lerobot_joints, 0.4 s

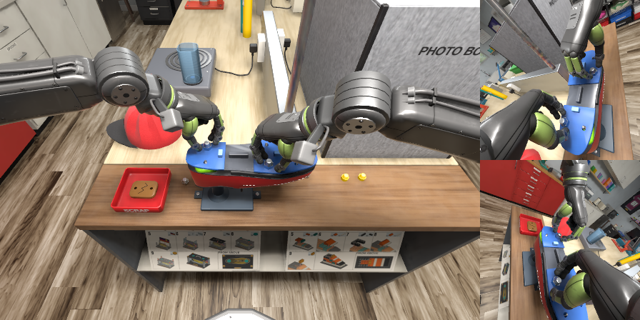R joints 83 47 -78 125 71 -64 31, 414 -64 1007, 2 2 -100, 65 76 3, 25, tips 15 27 124, 24 67 125, 6 66 125, -10 41 64, -22 40 57. L joints 101 45 -99 113 84 -49 21, 468 76 1009, 1 -3 -100, -63 77 -3, 23, tips 15 -28 124, 24 -66 126, 6 -66 125, -10 -41 61, -22 -40 55. Torso joints 423. Base. Head 0 50. Camera 100 0 1387, 64 0 -77, 0 -100 0
{"right_j1.pos": 82.7, "right_j2.pos": 46.7, "right_j3.pos": -77.7, "right_j4.pos": 125.0, "right_j5.pos": 70.7, "right_j6.pos": -64.4, "right_j7.pos": 31.1, "right_grip.pos": 26, "right_thumb_x.pos": 14.9, "right_thumb_y.pos": 26.8, "right_thumb_z.pos": 124.4, "right_index_x.pos": 23.7, "right_index_y.pos": 66.7, "right_index_z.pos": 125.0, "right_middle_x.pos": 6.2, "right_middle_y.pos": 66.4, "right_middle_z.pos": 124.8, "right_ring_x.pos": -10.3, "right_ring_y.pos": 40.6, "right_ring_z.pos": 64.1, "right_little_x.pos": -22.0, "right_little_y.pos": 39.7, "right_little_z.pos": 57.4, "left_j1.pos": 100.6, "left_j2.pos": 45.3, "left_j3.pos": -99.0, "left_j4.pos": 112.6, "left_j5.pos": 83.6, "left_j6.pos": -48.9, "left_j7.pos": 21.1, "left_grip.pos": 24, "left_thumb_x.pos": 14.9, "left_thumb_y.pos": -28.1, "left_thumb_z.pos": 124.0, "left_index_x.pos": 24.0, "left_index_y.pos": -66.2, "left_index_z.pos": 125.7, "left_middle_x.pos": 5.9, "left_middle_y.pos": -66.0, "left_middle_z.pos": 125.4, "left_ring_x.pos": -9.8, "left_ring_y.pos": -40.7, "left_ring_z.pos": 60.9, "left_little_x.pos": -21.5, "left_little_y.pos": -39.6, "left_little_z.pos": 55.3, "t1.pos": 422.8, "forward.pos": 0.0, "left.pos": 0.0, "turn_left.pos": 0.0, "pan.pos": -0.1, "tilt.pos": 50.0}

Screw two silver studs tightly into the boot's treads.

{"right_j1.pos": 79.1, "right_j2.pos": 44.0, "right_j3.pos": -73.3, "right_j4.pos": 109.9, "right_j5.pos": 100.6, "right_j6.pos": -65.0, "right_j7.pos": -24.0, "right_grip.pos": 25, "right_thumb_x.pos": 14.9, "right_thumb_y.pos": 26.7, "right_thumb_z.pos": 124.5, "right_index_x.pos": 23.5, "right_index_y.pos": 66.8, "right_index_z.pos": 125.1, "right_middle_x.pos": 6.2, "right_middle_y.pos": 66.9, "right_middle_z.pos": 124.5, "right_ring_x.pos": -10.3, "right_ring_y.pos": 40.4, "right_ring_z.pos": 65.4, "right_little_x.pos": -21.4, "right_little_y.pos": 39.6, "right_little_z.pos": 58.4, "left_j1.pos": 104.4, "left_j2.pos": 37.8, "left_j3.pos": -102.6, "left_j4.pos": 120.0, "left_j5.pos": 60.5, "left_j6.pos": -68.3, "left_j7.pos": 77.0, "left_grip.pos": 24, "left_thumb_x.pos": 15.1, "left_thumb_y.pos": -28.1, "left_thumb_z.pos": 124.2, "left_index_x.pos": 23.6, "left_index_y.pos": -66.1, "left_index_z.pos": 125.7, "left_middle_x.pos": 6.4, "left_middle_y.pos": -66.3, "left_middle_z.pos": 125.4, "left_ring_x.pos": -9.8, "left_ring_y.pos": -38.7, "left_ring_z.pos": 63.8, "left_little_x.pos": -21.5, "left_little_y.pos": -39.5, "left_little_z.pos": 57.3, "t1.pos": 423.5, "forward.pos": -0.1, "left.pos": 0.1, "turn_left.pos": 0.0, "pan.pos": 0.0, "tilt.pos": 50.0}
